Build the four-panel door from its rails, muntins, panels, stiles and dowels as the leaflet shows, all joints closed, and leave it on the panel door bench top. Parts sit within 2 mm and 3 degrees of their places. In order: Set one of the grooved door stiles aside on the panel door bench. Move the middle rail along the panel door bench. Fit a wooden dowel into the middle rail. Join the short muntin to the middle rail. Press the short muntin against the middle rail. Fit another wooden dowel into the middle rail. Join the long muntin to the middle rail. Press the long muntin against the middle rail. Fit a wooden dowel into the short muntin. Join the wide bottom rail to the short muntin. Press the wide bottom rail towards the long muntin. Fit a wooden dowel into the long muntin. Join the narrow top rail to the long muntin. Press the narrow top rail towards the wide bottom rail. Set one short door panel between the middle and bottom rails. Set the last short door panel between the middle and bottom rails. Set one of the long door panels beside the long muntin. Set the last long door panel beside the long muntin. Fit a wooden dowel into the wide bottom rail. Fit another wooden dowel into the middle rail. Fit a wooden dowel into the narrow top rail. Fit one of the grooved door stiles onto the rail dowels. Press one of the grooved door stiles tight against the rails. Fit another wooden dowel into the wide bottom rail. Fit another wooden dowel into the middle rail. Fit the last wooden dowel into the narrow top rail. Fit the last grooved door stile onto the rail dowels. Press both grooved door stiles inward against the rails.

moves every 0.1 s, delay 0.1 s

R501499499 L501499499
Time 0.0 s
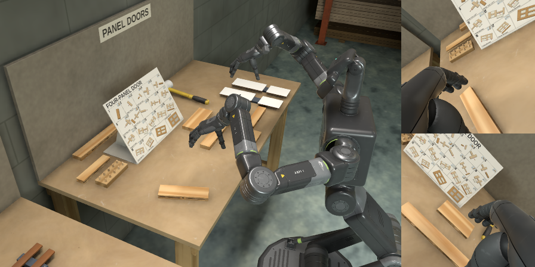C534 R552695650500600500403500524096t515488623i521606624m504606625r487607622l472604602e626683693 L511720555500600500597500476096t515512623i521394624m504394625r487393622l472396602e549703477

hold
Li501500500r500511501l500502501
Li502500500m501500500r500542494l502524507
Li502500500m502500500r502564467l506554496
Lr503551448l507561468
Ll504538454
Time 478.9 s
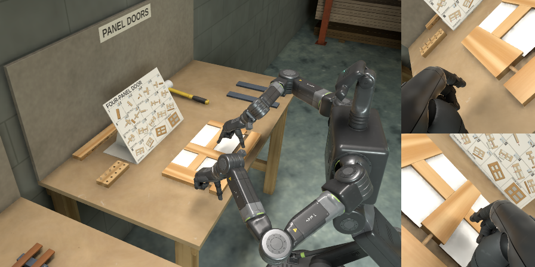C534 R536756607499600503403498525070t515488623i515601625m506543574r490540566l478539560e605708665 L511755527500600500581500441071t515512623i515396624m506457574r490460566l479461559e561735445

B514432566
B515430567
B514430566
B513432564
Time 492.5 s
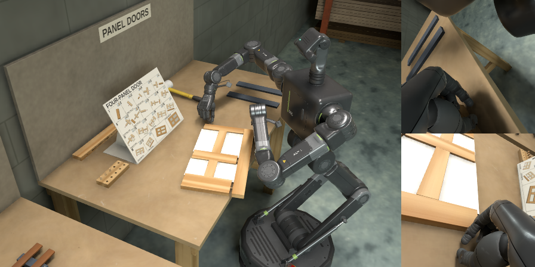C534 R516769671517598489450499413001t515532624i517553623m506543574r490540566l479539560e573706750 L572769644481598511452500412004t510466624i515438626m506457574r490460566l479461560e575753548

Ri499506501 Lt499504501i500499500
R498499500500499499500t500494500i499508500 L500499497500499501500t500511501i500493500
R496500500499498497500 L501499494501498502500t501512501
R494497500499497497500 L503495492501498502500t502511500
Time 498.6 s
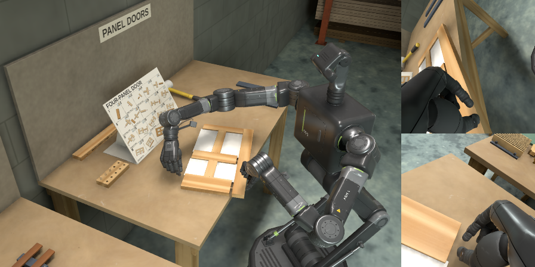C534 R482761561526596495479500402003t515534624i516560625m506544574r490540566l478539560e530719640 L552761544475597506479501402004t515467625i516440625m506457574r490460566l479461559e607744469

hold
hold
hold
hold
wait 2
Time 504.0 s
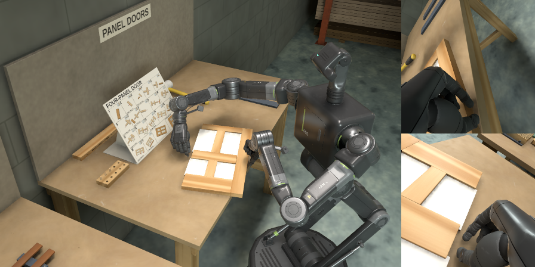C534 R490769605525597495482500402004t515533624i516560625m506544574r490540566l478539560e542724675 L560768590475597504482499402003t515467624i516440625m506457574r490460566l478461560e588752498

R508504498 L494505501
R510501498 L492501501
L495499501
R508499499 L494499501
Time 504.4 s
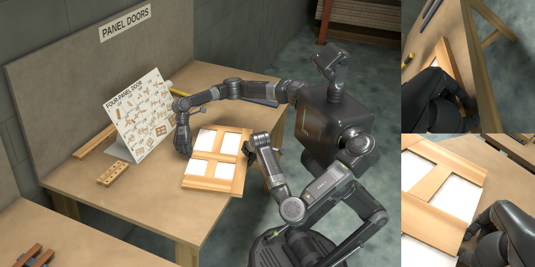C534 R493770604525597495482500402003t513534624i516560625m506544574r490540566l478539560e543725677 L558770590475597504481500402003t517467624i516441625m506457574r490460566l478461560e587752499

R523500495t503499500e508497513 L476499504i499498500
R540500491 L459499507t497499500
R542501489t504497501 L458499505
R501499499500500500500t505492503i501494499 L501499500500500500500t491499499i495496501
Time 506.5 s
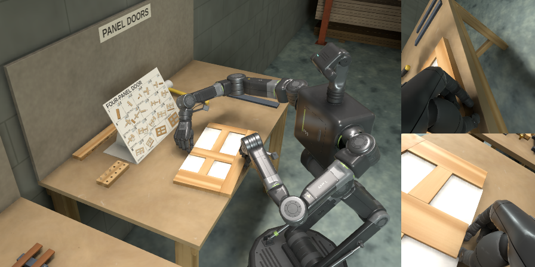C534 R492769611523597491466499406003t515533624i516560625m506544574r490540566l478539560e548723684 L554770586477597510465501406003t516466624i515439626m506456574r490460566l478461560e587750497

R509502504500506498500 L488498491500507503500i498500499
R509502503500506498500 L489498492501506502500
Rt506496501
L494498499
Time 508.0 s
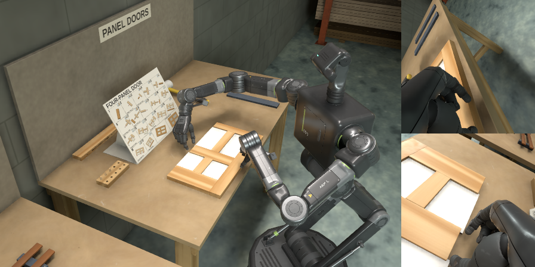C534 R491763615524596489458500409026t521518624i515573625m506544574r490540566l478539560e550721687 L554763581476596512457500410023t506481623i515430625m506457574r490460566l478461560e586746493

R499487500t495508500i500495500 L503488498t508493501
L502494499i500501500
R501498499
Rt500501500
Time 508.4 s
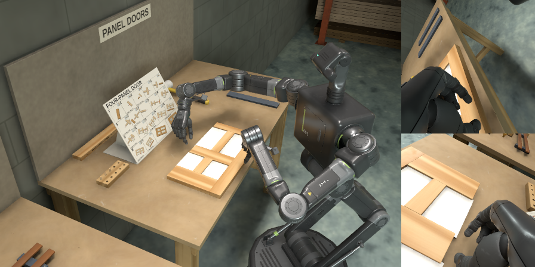C534 R490758615524596489457500409016t515525625i515568626m506543574r490540566l478539560e549719687 L555757581476596512457500410015t514474624i515432625m506457574r490460566l478461560e584743493

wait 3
R502499499
L502499500
R502498499
hold
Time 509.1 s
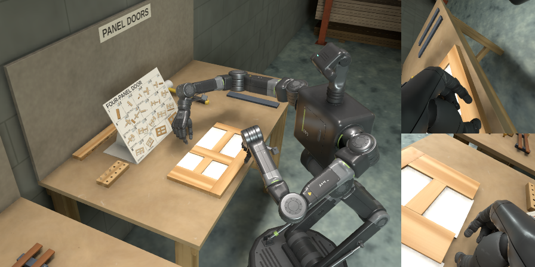C534 R490758615524596489458500409015t515526625i515568626m506543574r490540566l478539560e549719687 L555757581476596512457500410014t515474624i515432625m506457574r490460566l478461560e584743493

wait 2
Ri500501500
R501499499t500494501i500508501
Rt499481502i499522501
Rt500471500i500531499
Rt500469498i500525498
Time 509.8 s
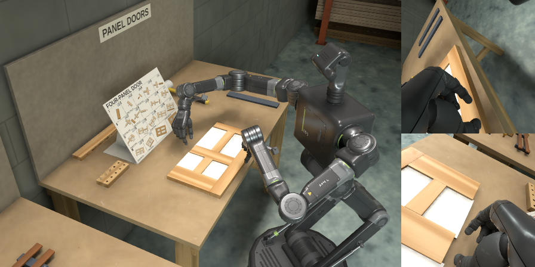C534 R490758615524596489457500409034t514514626i514583627m506543574r490540566l478539560e549719687 L555757581476596512457500410014t515474624i515432625m506457574r490460566l478461560e584743493

Rt501479497i501517497
hold
Rt500497499
hold
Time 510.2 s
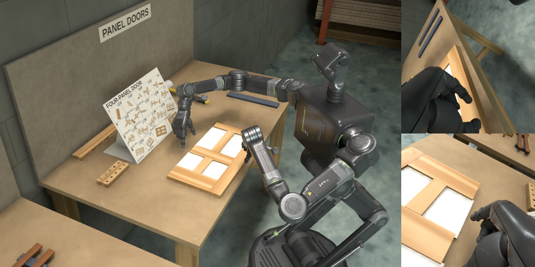C534 R490758615524596489457500409070t515489623i515604624m506543574r490540566l478539560e549719687 L555757581476596512457500410014t515474624i515432625m506457574r490460566l478461560e584743493

B502501500
B510504500
B523509499
B537515499
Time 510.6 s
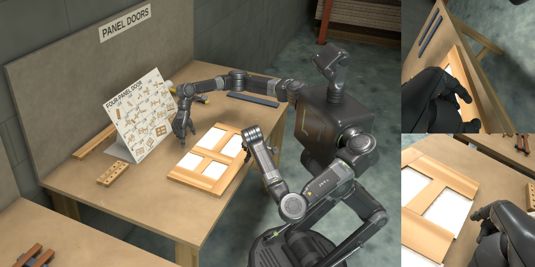C534 R489757614524596488457500410071t515488623i515604624m506543574r490540566l478539560e546719684 L554757580476596511457500410014t515474624i515432625m506457574r490460566l478461560e581743490

R496501496501500500500 L496501495 B547519499
B554521499
B555521498
B552521498
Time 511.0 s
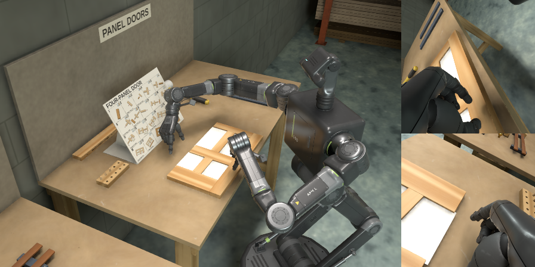C534 R472758599524596489457501410071t515488623i515604624m506543574r490540566l478539560e529719670 L537758565476596512457500410014t515474624i515432625m506457574r490460566l478461560e564744476

B545518499
B534514499
B522509500
hold
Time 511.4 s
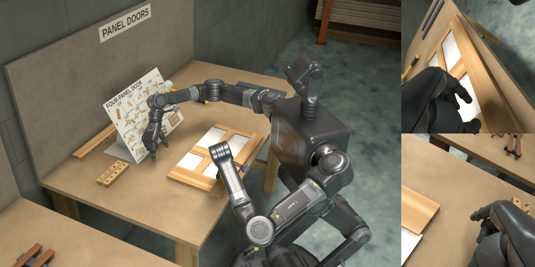C534 R457758588524596489457501410071t515488623i515604624m506543574r490540566l478539560e518719660 L522758553476596512456500410014t515474624i515432625m506457574r490460566l478461560e551743465

hold
hold
hold
hold
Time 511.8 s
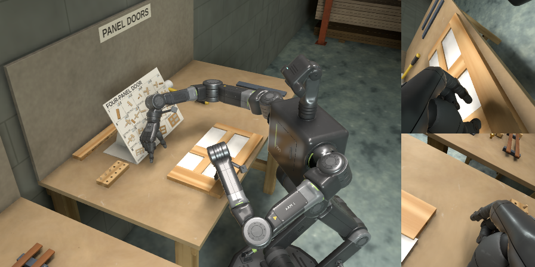C534 R458757588524597489457500410071t515488623i515604624m506543574r490540566l478539560e517719659 L523757554476596512456500410014t515474624i515432625m506457574r490460566l478461560e551743465

hold
hold
hold
hold
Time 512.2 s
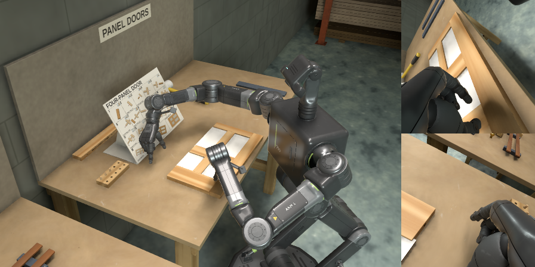C534 R457758587524596489457500410071t515488623i515604624m506543574r490540566l478539560e517719659 L522758553476596512456500410014t515474624i515432625m506457574r490460566l478461560e551743465

hold
hold
hold
hold
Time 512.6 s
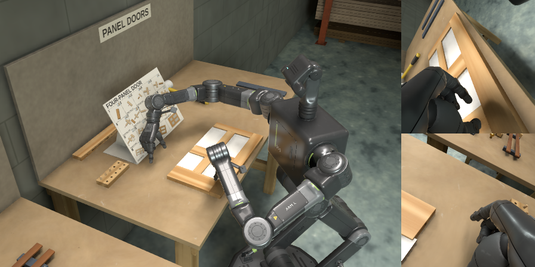C534 R457758588524596489457500410071t515488623i515604624m506543574r490540566l478539560e517719659 L522757553476596512456500410014t515474624i515432625m506457574r490460566l478461560e551743465

hold
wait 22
R496495498503501503500t500507502i500498501
R491491496505503506500t500512501i500492501
R485488493508505509500t500515500i500488501
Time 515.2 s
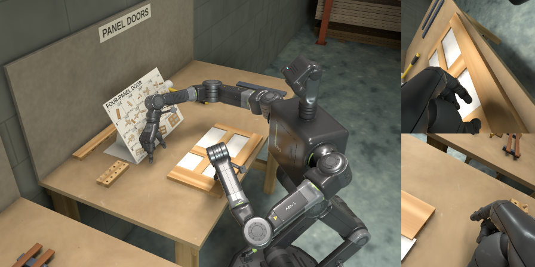C534 R457758588523597490456501410069t515489623i515603625m506543574r490540566l478539560e517719659 L522757553476596512456500410014t515474624i515432625m506457574r490460566l478461560e551743465

R482487492510506511500t500511497i500488497
R479487491512507512500t500509492i500489491
R479489491512507513500t500511485i500489484
R479492491512507513500t501510485i501489485
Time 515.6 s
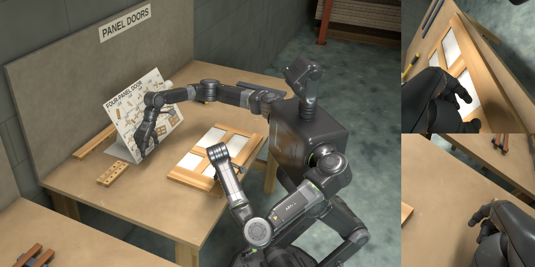C534 R447753585507600504447507415042t515508619i515585620m506543574r490540566l478539560e512715653 L522757553476596512456500410014t515474624i515432625m506457574r490460566l478461560e551743465

R478494491512507513500t501511490i501490491
R478496490512508513500t501512496i501490497
R478498490512508514500t501510499i501489500
R478499491512507514500t501509499i501495500
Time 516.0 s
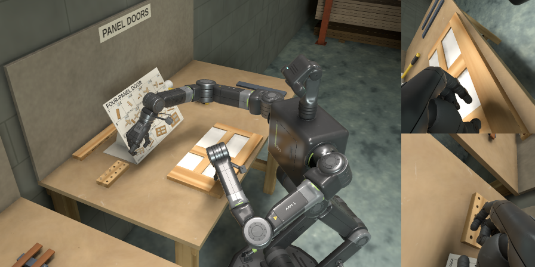C534 R438751582492598518439509422023t516520607i516573608m506543574r490540566l478539560e509713648 L522757553476596512456500410014t515474624i515432625m506457574r490460566l478461560e551743465

R478499491513507513500t500504500i500498500e488496478
R478499491513507513500t500498499i501496498r500500499l501500499e488495477
R478500490512507513500t500495500i500498500r500499500l501500500e489496476
R477502491512507513500t500501500r500499500
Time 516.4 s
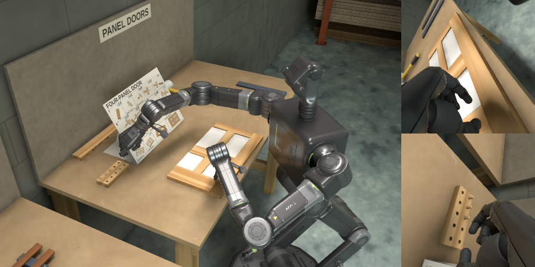C534 R427751579475589538428510431013t517526606i518565607m506543574r490540566l479539559e503711637 L522757553476596512456500410014t515474624i515432625m506457574r490460566l478461560e551744465

R477501491512507513500r500500501
R478504491512507513500i500499500
R478505491512507514500t501505498i501494498m500500499r500501498l500500499
R478507492513507513500t501501500i500499500m500500501r500500499l500499500
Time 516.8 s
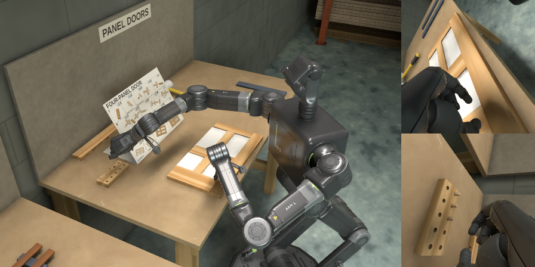C534 R418752576466578553421507439012t517528607i517565608m506543574r490540567l479539560e500712628 L522757553476596512456500410014t515474624i515432625m506457574r490460566l478461560e551743465

R478509491512507513500i500501500m500500501
R483512492510505510500r500500501
R488515495507504508500
R494515498504502505500l500501500
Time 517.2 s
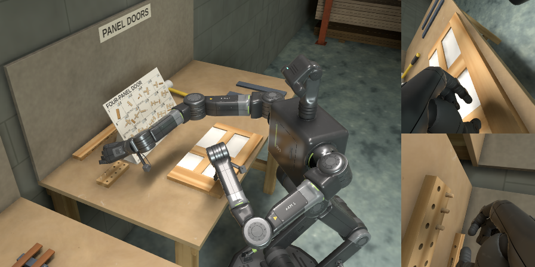C534 R408756573460561568415502448010t518529607i518565607m506543574r490540566l479538560e498716612 L522757553476596512456500410014t515474624i515432625m506457574r490460566l478461560e551743465

R498513499
R500507499501500501500
hold
hold
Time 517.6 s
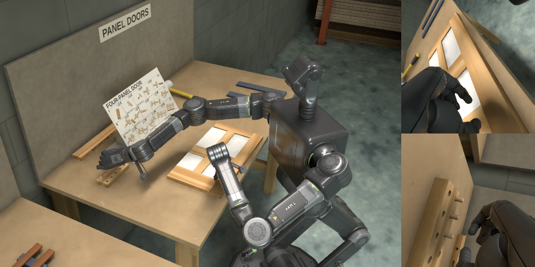C534 R406760573459558570414500449010t518529607i518565607m506543574r490540566l479539560e498719610 L522757553476596512456500410014t515474624i515432625m506457574r490460566l478461560e551743465

hold
R502501500
R502504500
R502507500
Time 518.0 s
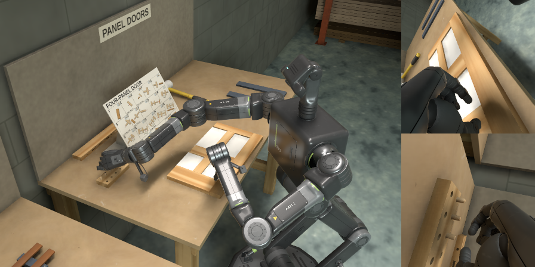C534 R406761573459557571414500449010t518529607i518565607m506543574r490540566l479539560e498719610 L522757553476596512456500410014t515474624i515432625m506457574r490460566l478461560e551743465

R502508500
R502509500
R502509500
R502507500
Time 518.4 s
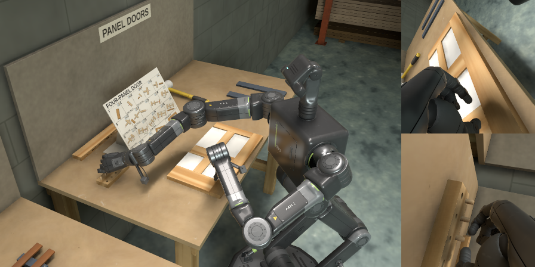C534 R407766573459557571414500449010t518529607i518565607m506543574r490540566l479539560e498721609 L522757553476596512456500410014t515474624i515432625m506457574r490460566l478461560e551743465

R501504499
R501502499
hold
hold
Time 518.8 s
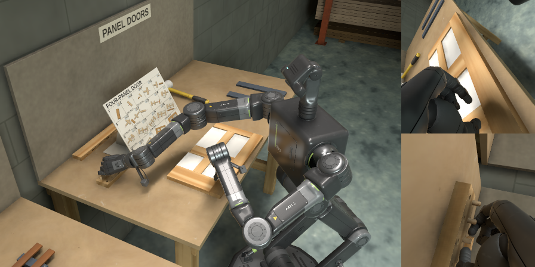C534 R407767573459557571414500449010t518529607i518565607m506543574r490540566l479539560e498722609 L522757553476596512456500410014t515474624i515432625m506457574r490460566l478461560e551743465

Rt500503500i500498500
Rt500505500i501495501
hold
Ri501495500
Ri500494500
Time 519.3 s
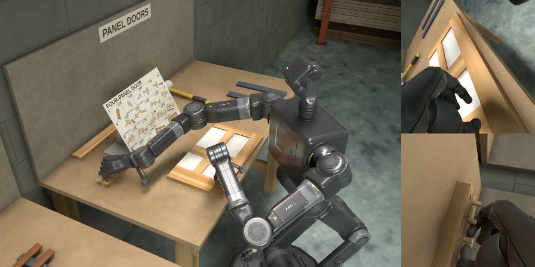C534 R407767573459557571414500449003t518534607i519560608m506543574r490540566l479539560e498722609 L522757553476596512456500410014t515474624i515432625m506457574r490460566l478461560e551743465

Rt500501500i500494500
Rt499502500i500495500
Rt500503500
Rt500500499i500498499
